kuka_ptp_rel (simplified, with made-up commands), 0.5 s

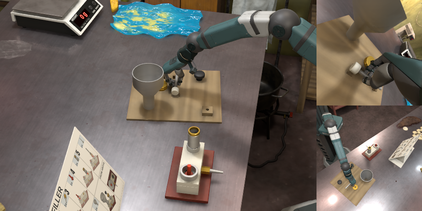R joints 51 58 67 25 -23, 501 -549 39, -23 -9 -97, 83 -53 -15, 7, tips 15 35 124, 24 55 125, 6 58 124. Torso joints 604. Base. Camera 1096 990 1334, -24 -72 -65, -94 33 -1

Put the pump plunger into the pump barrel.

PTP_REL {A1 0.03, A2 -0.68, A3 0.10, A4 0.57, A5 -0.02}
GRIP(0.0)
